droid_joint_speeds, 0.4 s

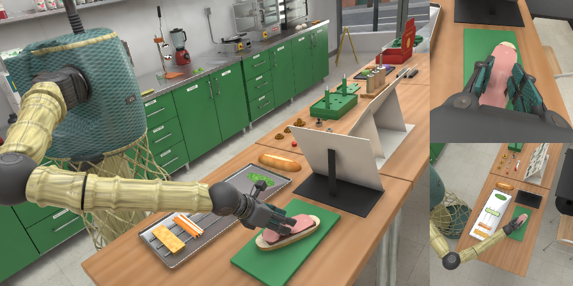R joints 80 56 75 92 102 23 -25, 864 -264 76, 47 54 -70, 75 -66 0, 38. Torso joints 796. Base. Camera 1084 -944 708, -45 78 -43, 89 41 -19

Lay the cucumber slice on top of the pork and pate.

[0.04, 0.01, -0.04, 0.04, -0.06, -0.02, 0.10, 0.64, 0.001, 0.000, 0.000, 0.000]
